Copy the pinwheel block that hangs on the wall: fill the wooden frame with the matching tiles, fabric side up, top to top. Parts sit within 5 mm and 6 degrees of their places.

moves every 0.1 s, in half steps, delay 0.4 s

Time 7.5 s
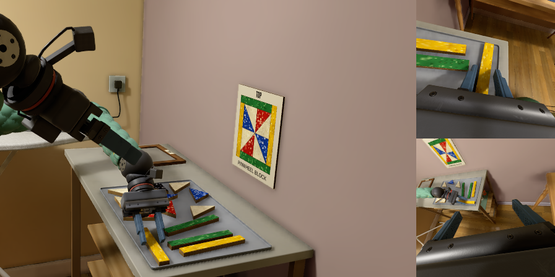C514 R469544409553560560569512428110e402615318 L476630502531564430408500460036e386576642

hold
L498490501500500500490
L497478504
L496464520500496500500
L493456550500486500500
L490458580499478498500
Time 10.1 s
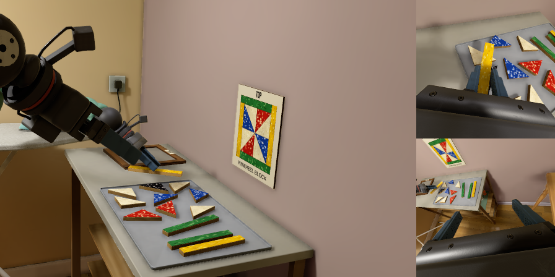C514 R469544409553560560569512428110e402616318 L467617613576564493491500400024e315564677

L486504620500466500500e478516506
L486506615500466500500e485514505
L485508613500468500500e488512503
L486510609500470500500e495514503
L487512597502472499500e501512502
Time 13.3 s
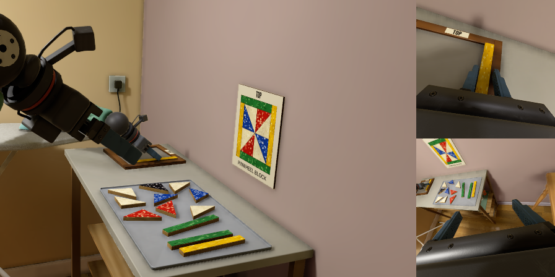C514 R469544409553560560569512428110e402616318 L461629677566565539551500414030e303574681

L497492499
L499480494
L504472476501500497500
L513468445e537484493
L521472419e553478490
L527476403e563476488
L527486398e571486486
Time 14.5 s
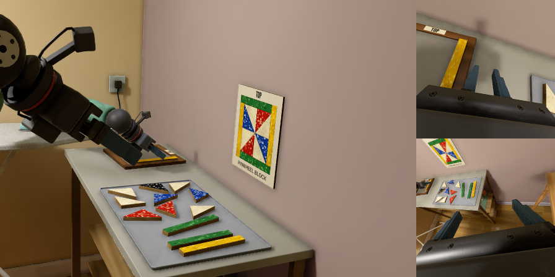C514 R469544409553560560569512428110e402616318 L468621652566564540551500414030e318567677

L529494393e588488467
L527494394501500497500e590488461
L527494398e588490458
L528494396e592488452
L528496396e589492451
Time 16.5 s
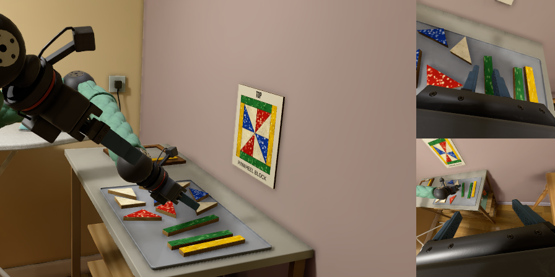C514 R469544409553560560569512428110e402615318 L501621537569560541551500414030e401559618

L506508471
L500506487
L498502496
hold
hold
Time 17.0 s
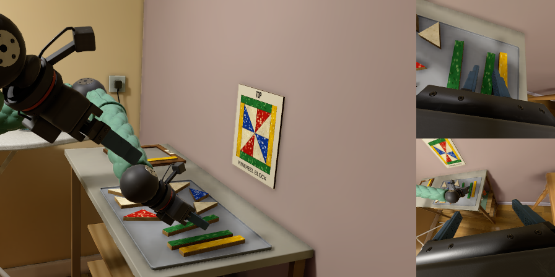C514 R469544409553560560569512428110e402615318 L506624517569559541551500414030e410562603

L498502501
L498510501500502500500
L497516499
L497516499
L497512499
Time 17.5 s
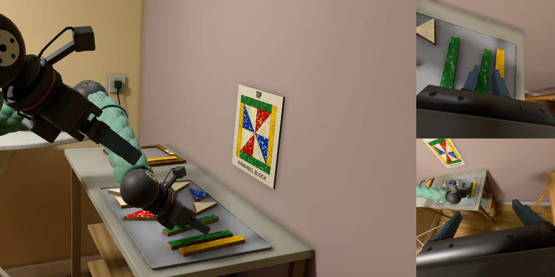C514 R469544409553560560569512428110e402615318 L507626516570559541551500414030e411563603

L498506501
hold
hold
hold
L498498501500500500488
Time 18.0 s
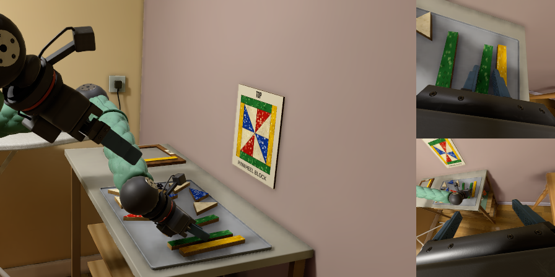C514 R469544409553560560569512428110e402615318 L507630516570559540550500413030e411565602

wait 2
L496496502
L496490502
L497478504499500498490
L489466519499504498500
L476456543500512500500e470474548
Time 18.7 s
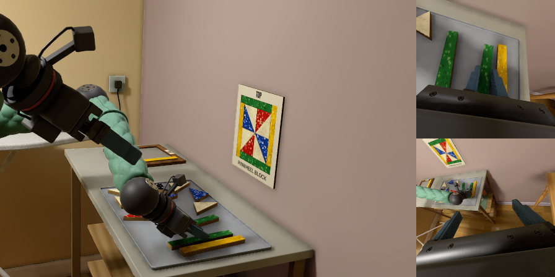C514 R469544409553560560569512428110e402615318 L507630516570559541550500413024e411565602

L465458566500518500500e452474576
L458466584500522500500e437484596
L455478592500526500500e425490607
L454484593500526500500e419500605
L455488590500526500500e415506600
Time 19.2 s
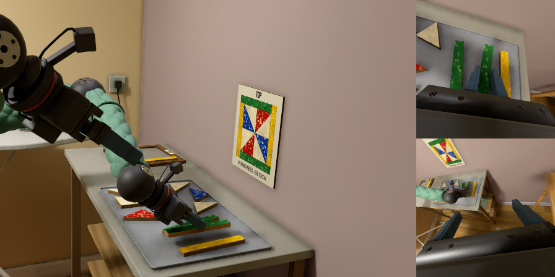C514 R469544409553560560569512428110e402615318 L503622524573559535543500410024e404560614

L456488590500526500500e409508597
L454490593500526500500e402508591
L454492593500526500500e397512587
L453492596500526500500e392512580
L452494594498526501500e389510573
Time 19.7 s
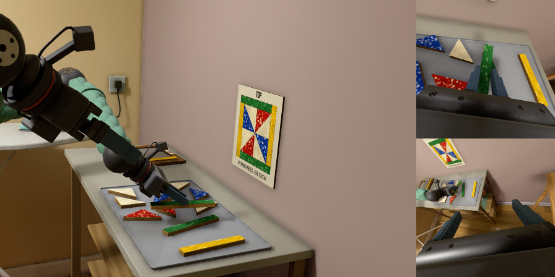C514 R469544409553560560569512428110e402615318 L491618549580558516520500402024e380558643

L454496593498526501500e389510564
L454494593500526500500e389508555
L454496593500526500500e391502546
L454496593500526500500e394500537
L452496594500526500500e398492529
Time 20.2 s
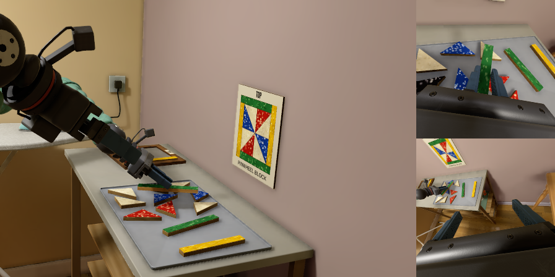C514 R469544409553560560569512428110e402616318 L478617577581559494493500400024e348560665

L452498594500526500500e405482519
L456498588500524500500
L460498583500522500500
L464498573500520500500e442534517
L461500576500520500500e441570521
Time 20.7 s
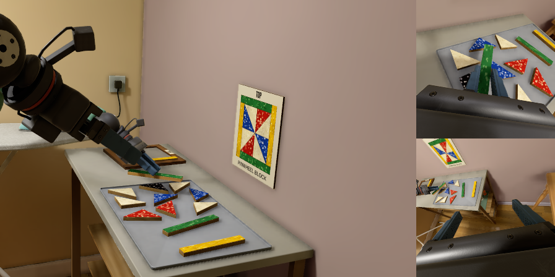C514 R469544409553560560569512428110e402616318 L466617599578558477471500404024e317559676

L458502580500522500500
L455502586502526499500
L453500591502528499500
L453502591500526500500
L453502591500526500500e466536503
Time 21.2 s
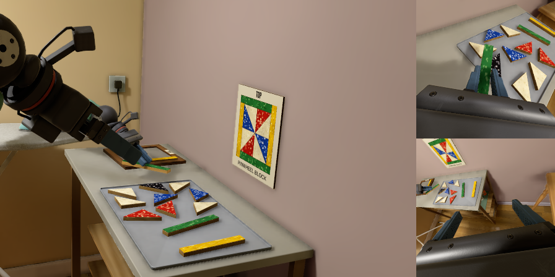C514 R469544409553560560569512428110e402616318 L456618621572559462453500412024e297569680

L452504594500528500500e474526501
L452504594500526500500e489520501
L453506591500526500500e494518501
L453508591502526499500e503512501
L456510585502524499500e512508501
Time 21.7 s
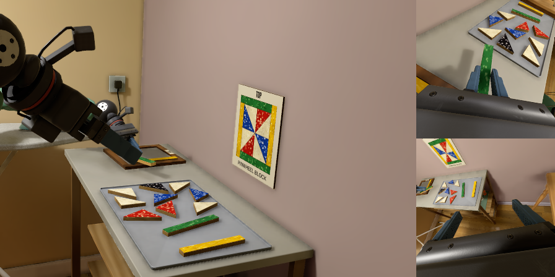C514 R469544409553560560569512428110e402616318 L443619646560559445433500426024e284582682

L458512580500522500500e519508502
L468512562500518500500
L477512544500512500500
L484514527501508502500
L493506512
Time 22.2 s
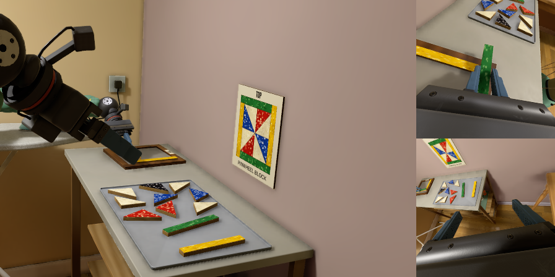C514 R469544409553560560569512428110e402616318 L432622670546558433417500444024e282585682

L497502504
hold
L499498498
hold
hold
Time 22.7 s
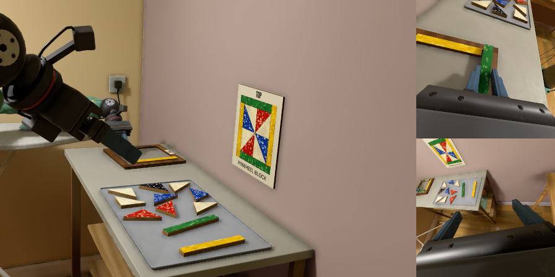C514 R469544409553560560569512428110e402616318 L428625678541559430414500449024e284586682

hold
hold
L499496498
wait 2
L499498498
L500502500501500497500
L499504503501502497500
L499508503
L498510501
L499506503
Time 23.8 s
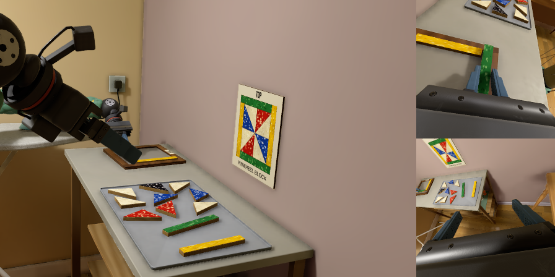C514 R469544409553560560569512428110e402616318 L429625677541559430414500449024e284586682

L500502504
L501504502
L500506500
L498506496
L497504493
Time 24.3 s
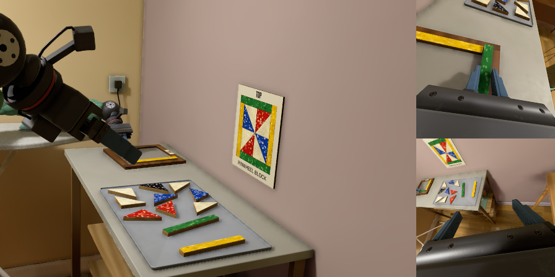C514 R469544409553560560569512428110e402616318 L429628678541559430413501450024e285587682

hold
hold
hold
L497496499500500500512
hold
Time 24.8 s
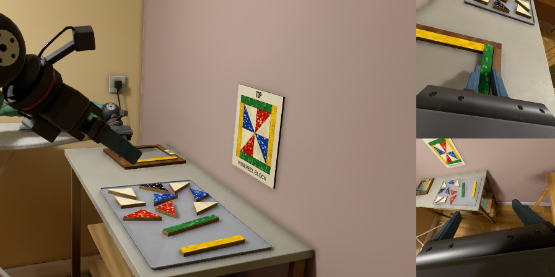C514 R469544409553560560569512428110e402616318 L429629678541559430414501450024e285588682

hold
L499498498
hold
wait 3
L499490498
L500480496
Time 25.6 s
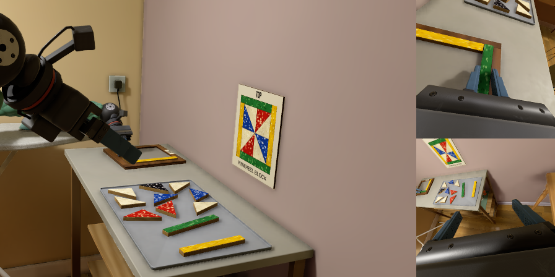C514 R469544409553560560569511428110e402616318 L429629678541559430414501450036e285588682

L508472476500494500500
L522470449500486500500e504486500
L536472427500480500500
L542478416500478500500
L545484410500476500500
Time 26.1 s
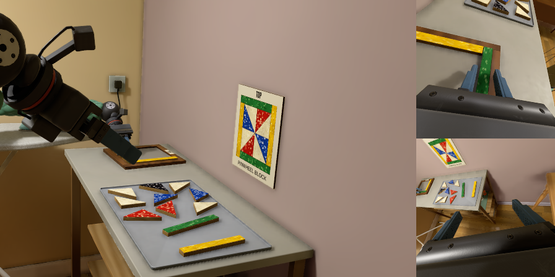C514 R469544409553560560569511428110e402616318 L430626675542559431414501448036e284587682

L545488408499474498500e515486499
L543490409499474498500e524480500
L544490410500476500500e533480500
L546490407500476500500e544472499
L545492408500474500500e547466497
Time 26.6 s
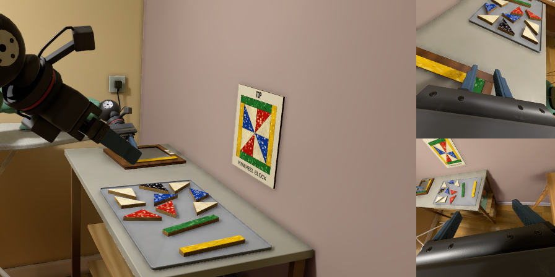C514 R469544409553560560569512428110e402616318 L442622653556559441427501431036e284583682

L544492410500476500500e557456495
L544494410499476498500e566444490
L542494411499476498500
L536496423500478500500
L534494428500480500500e575454482
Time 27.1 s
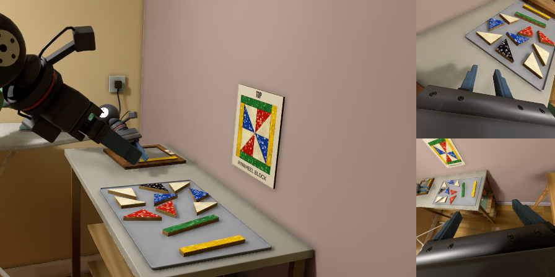C514 R469544409553560560569512428110e402616318 L454620628568559456445501416036e295575681

L536496427498480501500e576498488
L537500425498478501500e581532492
L540498421500476500500
L542494416500476500500
L544496410499474498500e611512469
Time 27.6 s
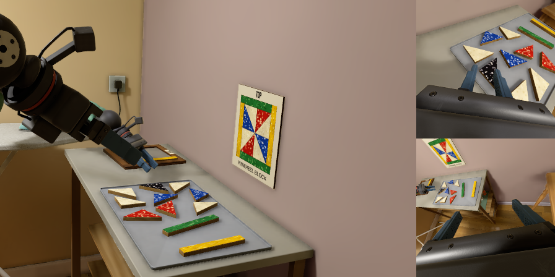C514 R469544408553560560569512428110e402616318 L465619606575559470463500407036e313562677

L543498409499474498500e615512463
L543496409499476498500e621508451
L544496410500476500500e622504444
L543498413500474500500e622502435
L544498410500474500500e624502425
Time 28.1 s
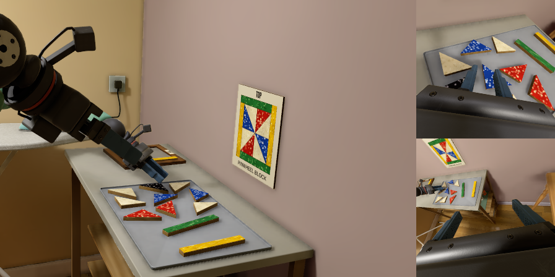C514 R469544409553560560569512428110e402616318 L478620582580559488485500401036e339567671

L543500409500476500500e620502418
L541500409500476500500e614488410
L542500411499474498500e610478401
L542498411501474497500e604484397
L542502411500476500500e599500393
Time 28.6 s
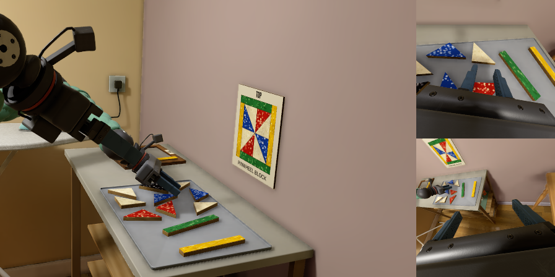C514 R469544409553560560569512428110e402616318 L490620558580559506508500400036e370567653

L543502413500476500500e593510389
L543502413500476500500e587510385
L540504412500476500500e579512382
L536504418499478498500e568514388
L532506427499480498500
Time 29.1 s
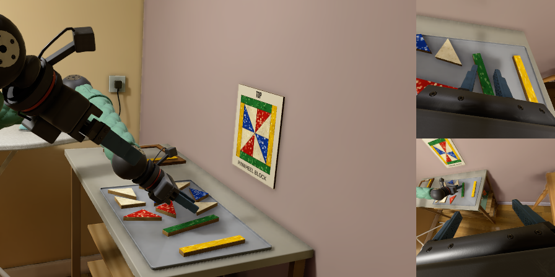C514 R469544409553560560569512428110e402615318 L503621533577559525531500405036e397563626

L526506443500484500500
L519508460502490499500
L510508480501494497500
L502506490
hold
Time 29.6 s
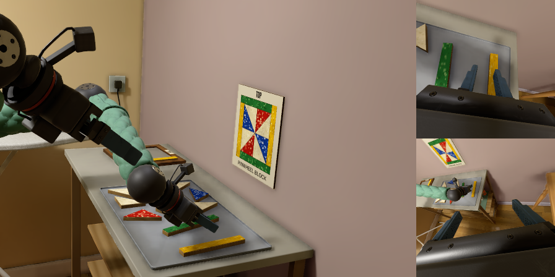C514 R469544409553560560569512428110e402615318 L513624511570559540550500413036e413566599

hold
L498496501
hold
hold
L496496502
hold
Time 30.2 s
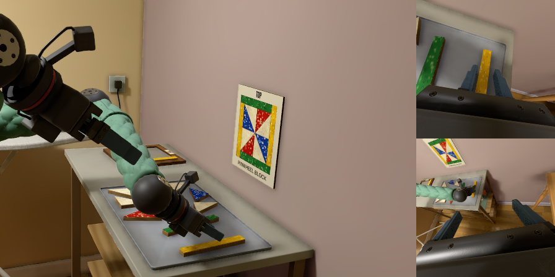C514 R469544409553560560569512428110e402615318 L514625509570558542551500414036e415567594

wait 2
L496502502
L496510502498500501500
L499516503
L499518503
L498512501
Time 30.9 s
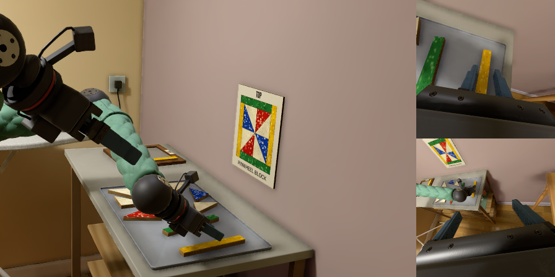C514 R469544409553560560569512428110e402615318 L514626509570558542551500414036e415568595

L496506500
hold
hold
hold
L498496501500500500482
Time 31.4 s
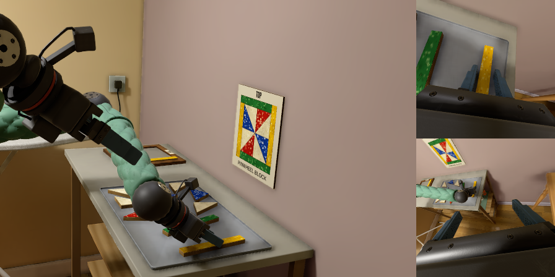C514 R469544409553560560569512428110e402615318 L514630509570559541551500414036e415570595

hold
hold
hold
L496490502
L497478504
L490466520500500500490
